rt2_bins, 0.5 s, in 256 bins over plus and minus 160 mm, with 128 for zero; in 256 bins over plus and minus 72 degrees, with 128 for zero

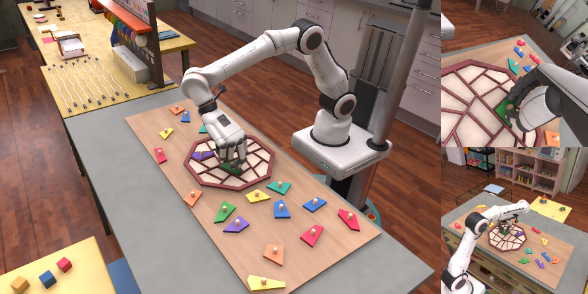R 602 33 54, 1 1 -100, -27 96 1, 22, tips 21 45 177, 34 88 178, 9 88 178, -14 58 89, -30 56 80. Base. Camera 1097 796 797, -41 -69 -60, -85 52 -1

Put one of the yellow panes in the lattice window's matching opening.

0 144 168 155 128 128 111 209 128 128 128 127 128 128 128 128 128 128 127 131 128 128 131 128 128 128
